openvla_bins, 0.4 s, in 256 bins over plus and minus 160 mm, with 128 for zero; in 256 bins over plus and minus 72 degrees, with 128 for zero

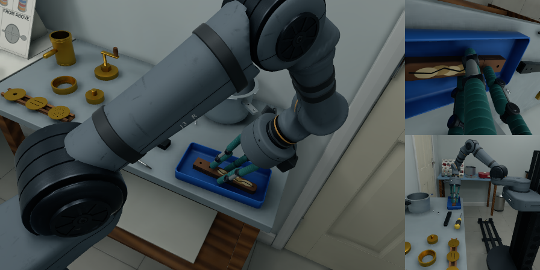R 48 87 732, -51 45 74, -76 17 -63, 32. Base. Camera 592, 10 -71 -69

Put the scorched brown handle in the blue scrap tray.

128 125 125 128 128 128 96 128 128 128
